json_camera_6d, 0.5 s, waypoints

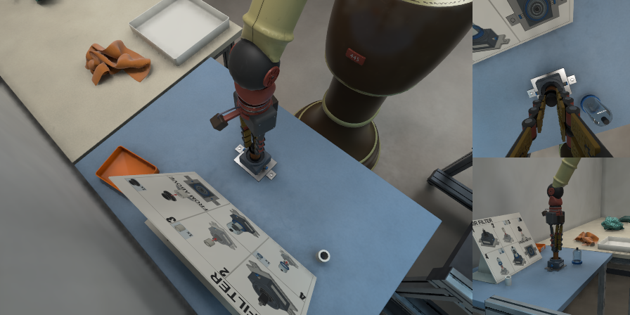R 48 -34 681, 7 42 90, -49 -78 40, 20. Base. Camera 717, -6 -42 -90
{"arm": {"position": [0.048, -0.034, 0.681], "rotation": [-0.871, 0.468, -0.148, -0.486, -0.778, 0.399], "gripper": 0.020}, "base": [0.000, 0.000, 0.000]}

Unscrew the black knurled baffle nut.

{"arm": {"position": [0.047, -0.035, 0.682], "rotation": [-0.993, 0.112, 0.028, -0.089, -0.900, 0.426], "gripper": 0.030}, "base": [0.000, 0.000, 0.000]}
